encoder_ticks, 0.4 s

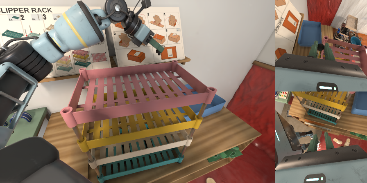R joints 99 48 -29 138 -65 96 20, 297 -147 459, 15 55 -82, 96 -27 0, 24. L joints 124 45 -78 82 -74 61 -10, 638 182 506, 52 -61 -60, -76 -65 0, 23. Torso joints 455. Base. Head 27 36. Camera 162 40 637, 72 37 -59, 45 -89 0
3178,2594,1716,3615,1309,3145,2275,24,3461,2558,1163,2984,1206,2737,1929,23,455,0,0,2048,2355,2457

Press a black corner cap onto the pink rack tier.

3180,2594,1717,3615,1309,3146,2275,24,3519,2447,1095,2908,1169,2784,2020,0,455,0,0,2048,2353,2458
